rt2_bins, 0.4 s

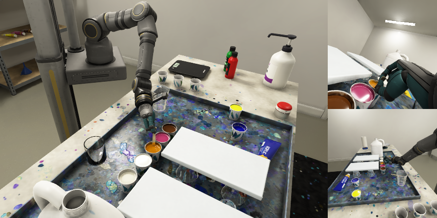R 186 -589 80, 14 -67 -73, -39 -71 58, 0, tips 15 32 90, 17 43 92, 6 37 56. Camera 27 -1128 585, 27 77 -58, 95 -29 5

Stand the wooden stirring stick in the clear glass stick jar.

0 118 131 177 129 126 119 255 128 128 128 128 128 128 128 129 127
